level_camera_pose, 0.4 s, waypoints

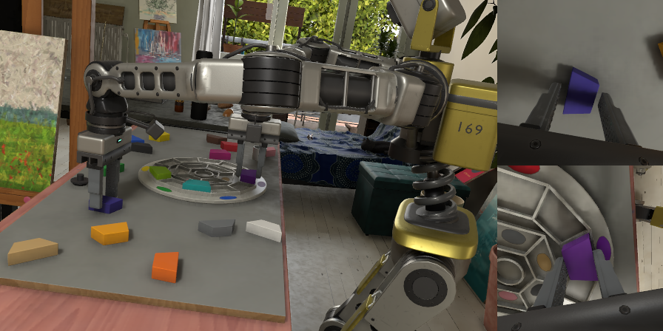R 41 319 1027, 0 100 0, 100 0 -4, 33. L -219 330 812, 1 100 0, -19 0 -98, 48. Base. Camera 1266, 4 29 96, 99 -12 0
R510580507500600500600500496033 L445583453501600500481500402048 B500500500

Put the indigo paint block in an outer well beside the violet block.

R510581507500600500600500496048 L445583453501600500481500402031
